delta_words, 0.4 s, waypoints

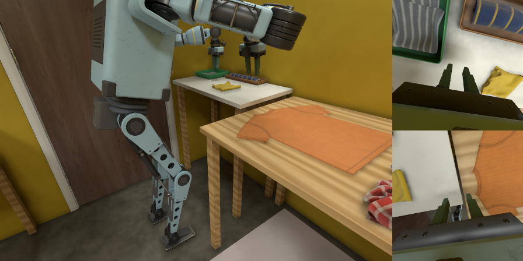R 248 189 952, 12 99 8, 54 0 -84, 40. L 119 230 1422, 0 100 0, 52 0 -85, 26. Base. Camera 1127, -3 44 90, 100 6 0

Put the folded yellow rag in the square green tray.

R right 0 L right 43 down 11 near 149 tipaway 1 cw 4 B500500500
